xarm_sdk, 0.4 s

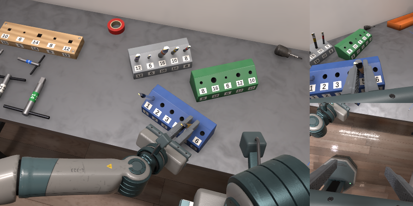R 532 -284 320, 0 0 -100, 0 -100 0, 128. L 837 -192 83, 82 -39 -42, -43 -90 0, 11. Camera 448 -198 870, 47 13 -87, 25 -97 -1
right.set_servo_cartesian([532.3, -283.8, 319.7, -179.9, 0.1, 0.0])
right.set_gripper_position(850)
left.set_servo_cartesian([837.5, -192.5, 83.1, -179.8, -65.0, -25.4])
left.set_gripper_position(74)

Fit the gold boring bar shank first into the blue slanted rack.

right.set_servo_cartesian([532.2, -283.7, 319.8, -179.9, 0.0, 0.0])
left.set_servo_cartesian([837.4, -192.8, 83.8, -179.7, -65.0, -25.5])
left.set_gripper_position(187)
